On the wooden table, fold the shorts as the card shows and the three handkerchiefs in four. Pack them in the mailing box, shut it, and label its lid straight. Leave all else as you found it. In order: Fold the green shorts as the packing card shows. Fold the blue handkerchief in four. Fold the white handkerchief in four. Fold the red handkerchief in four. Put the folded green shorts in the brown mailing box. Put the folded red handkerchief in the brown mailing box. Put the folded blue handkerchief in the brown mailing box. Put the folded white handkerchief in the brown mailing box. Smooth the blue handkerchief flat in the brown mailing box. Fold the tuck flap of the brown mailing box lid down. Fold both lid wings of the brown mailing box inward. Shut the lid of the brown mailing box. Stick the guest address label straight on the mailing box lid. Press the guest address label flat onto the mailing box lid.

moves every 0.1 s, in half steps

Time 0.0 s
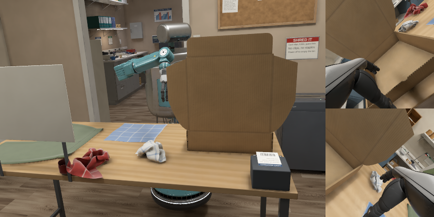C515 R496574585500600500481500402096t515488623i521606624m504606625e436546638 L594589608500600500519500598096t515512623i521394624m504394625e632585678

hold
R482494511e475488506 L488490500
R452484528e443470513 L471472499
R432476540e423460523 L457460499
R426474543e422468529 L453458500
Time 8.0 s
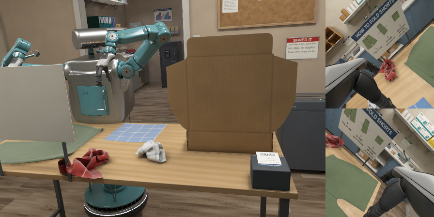C515 R297550609500600500475500403096t515488623i521606624m504606625e253536673 L420550583500600500525500597096t515512623i521394624m504394625e492497639

hold
hold
L504500497500498500500
L513496492498494502500
L526492486497490507500
L539492477497486509500
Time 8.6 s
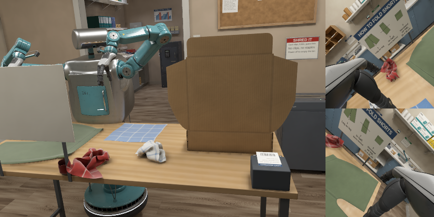C515 R297550609500600500475500403096t515488623i521606624m504606625e253536673 L422549581498600499521501598096t515512623i521394624m504394625e494499640

L550492472498482512500
L562492468498478514500
L571498466499474516500e541548518
L579506463499470518500e541556518
L583516462501468520500e542570511
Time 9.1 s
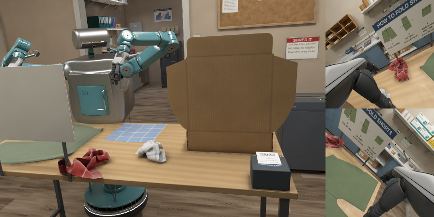C515 R297550609500600500475500403096t515488623i521606624m504606625e253536673 L439548572484599496499504600096t515512623i521394624m504394625e504511643

L581528462504468524500e539584506
L575544463506470523500e534592498
L565560465510472525500e524600488
L547572464514476524500e517606481
Re500500502 L522586464516480524500e503608467
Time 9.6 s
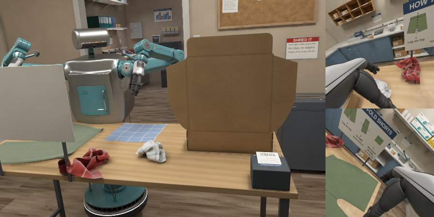C515 R297550609500600500475500403096t515488623i521606624m504606625e253536673 L456560563463593496474493596096t515512623i521394624m504394625e513537642

L496594464517484519500e489608457
Re500502498 L470598464519490517500e473606444
L440592465518496513500e456596432
L412590468520502509500e441586423
L390576471517508503500e428570417
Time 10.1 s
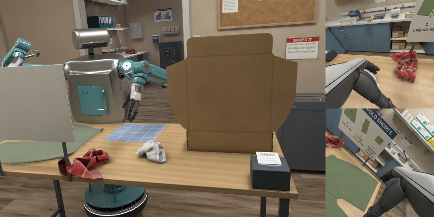C515 R298550609500600500475500403096t515488623i521606624m504606625e253536673 L444585554449586509470472591096t515512623i521394624m504394625e504564626

L375564478513512496500e415554415
L364548486511516490500e405538416
L359532493504518485500e400520419
L362520498499518482500e397504426
L369508503494518479500e396492434
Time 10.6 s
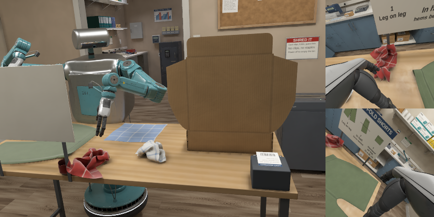C515 R297550609500600500475500403096t515488623i521606624m504606625e253536673 L409597551460589523480467592096t515512623i521394624m504394625e479572604

L378498508490518477500e398480444
L387492513486518476500e403472453
L401486514484516474500e409466462
L415482514482512477500e416464471
L427480512480510479500e426464480
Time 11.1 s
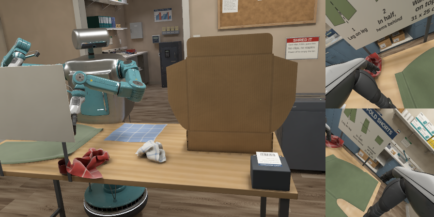C515 R297550609500600500475500403096t515488623i521606624m504606625e253536673 L382594553485598515488483598096t515512623i521394624m504394625e453565592

L439480510481510481500e437468486
L453482510483508485500e448472490
L463484508486506488500e461476494
L475486506489504492500
L485492505493502495500
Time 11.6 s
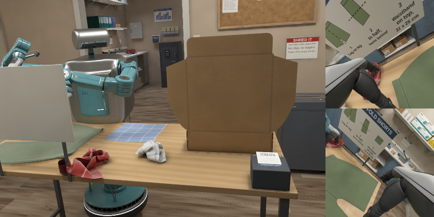C515 R297550609500600500475500403096t515488623i521606624m504606625e253536673 L370590555499600501493499600096t515512623i521394624m504394625e440558590

hold
hold
R488520476500502500500t500501500i500499500m500499500 L500504498t500499500i500501500m500501500
R476542451500506500500t500504501i500497501 L500510498t500496501i500503501
R472552440500508500500t500514504i500491503m500494501 L497514496t500486504i500509503m500506501
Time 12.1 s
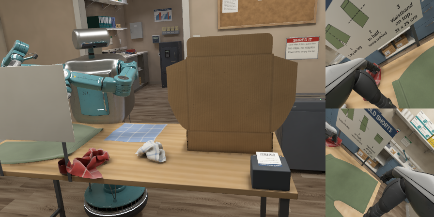C515 R296552606500600500474500403096t515489623i521605624m504606625e253538672 L370590555500600500493500600096t515511623i521395624m504394625e439558590

R472550440500508500500t500503501i500497501m500497500 L499512496t500497501i500503501m500503500
R472550442500506500500t500502501i500498501m500501500 L500510498t500498501i500502501m500499500
R472550442498506500500t500503501i500498501m500501500 L500512498t500497501i500502501m500499500
R470550442498506500500t500500499i500499499m500496499 L499512496t500500499i500501499m500504499
R470550442498508500500t500506501i500496501m500496500 L499512496t500494501i500504501m500504500
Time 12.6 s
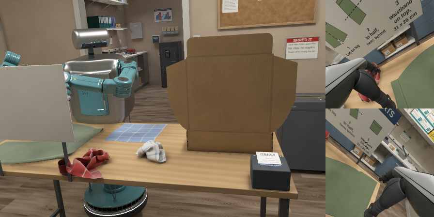C515 R287567589500600501467501405088t515497626i521598627m504603625e254544667 L369594554500600500493500600088t515503626i521402627m504397625e439560590

R472550442498508500500t500496499i500502499m500499500e510512476 L500512498t500504499i500498499m500501500
R472550440498506500500t500501499i500498499m500496500 L500512498t500499499i500502499m500504500
R472548440498506500500t500500499m500495500 L500512498t500500499m500505500
R472550442500508500500i500497499 L499512496i500503499
R472550442498508500500i500499500m500499500 L499512496i500501500m500501500
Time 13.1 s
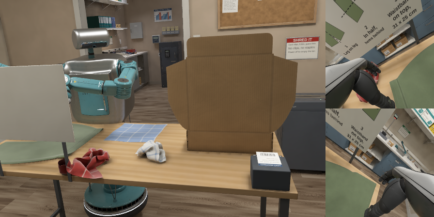C515 R281579574500600501462501408083t515498625i521596625m504597625e258549659 L369597553500600500493500600083t515502625i521404625m504403625e439561590

R472550442498506500500t500510501i500493501m500496500 L500512498t500490501i500507501m500504500
R472550442498506500500t500501500i500497500m500498500 L500512498t500499500i500503500m500502500
R472552442498506500500t500503500i500496500m500495500 L499514496t500497500i500504500m500505500
R480560451t500500499m500496500 L497530494t500499499m500504500
R485570460498502502500i500496500m500495500 L496546490i500504500m500505500
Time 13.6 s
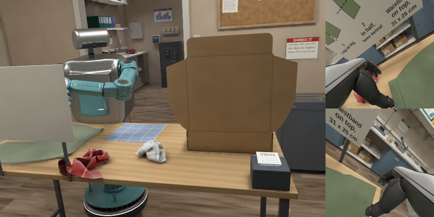C515 R273595558501600500456501410073t515502625i521590625m504592625e264555650 L369601552500600500493500600074t515498625i521410625m504408625e439564591

R490576465t500503500m500495500e522526476 L496554488t500497500m500505500
R490578465t500504500i500496500m500495500e524526476 L496554488t500496500i500504500m500505500
R490578465t500505500i500496500m500496500e528528475 L496554490t500495500i500504500m500504500
R489574469i500497500 L496552490i500503500
R495546481t500503500 L497532492t500494500i500505500m500503500
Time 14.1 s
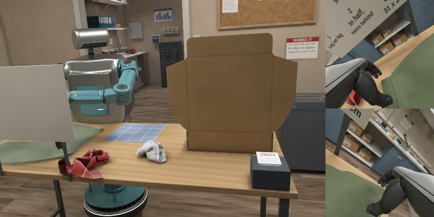C515 R270615549500600500456500410062t515507624i521585625m504585625e271562643 L368616549500600501493499600062t515492624i521415625m504415625e438570593

Rt500510500i500493500m500495500 Lt500487499i500509499m500506499
Rt500502500i500499500m500499500 Lt499500500i500499500m500501500
Rt500499500i500501500 L500500502t500503500m500499500
Rt500496500
Rm500501500 Lm500498500
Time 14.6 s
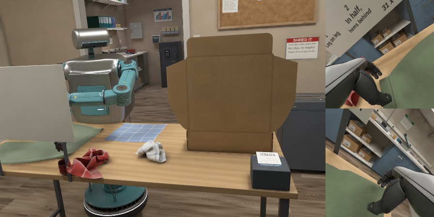C515 R270617548500600500456500410059t515510625i521584626m504584625e272563643 L368617549500600500493500600059t515490624i521416626m504416625e438571593

R498502500 L500502500
R498510498 L500510500498500498500t500501500
R495520497 L500520500e500502500
R495526495 L500526500
R495526495 L500526500498500500500
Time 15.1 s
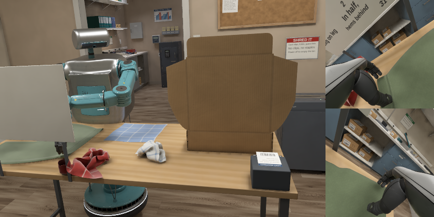C515 R269621547500600500456500410059t515509625i521584626m504584625e273565642 L368621549500600499493501600060t515491624i521416626m504416625e437571593

R497526494 L500526502
R495524497498500500500 L500524502498500500500
R496514499 L500514500
hold
R500500500
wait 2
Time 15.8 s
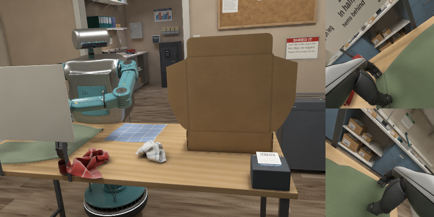C515 R268625547500600499456499410059t515509625i521584626m504584625e274567642 L368625549500600498493502600060t515491624i521416626m504416625e437574594

R500504500 L500504500
R500508500 L500508500
hold
L500504500
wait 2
R500504500 L500506500
R500506500 L500508500
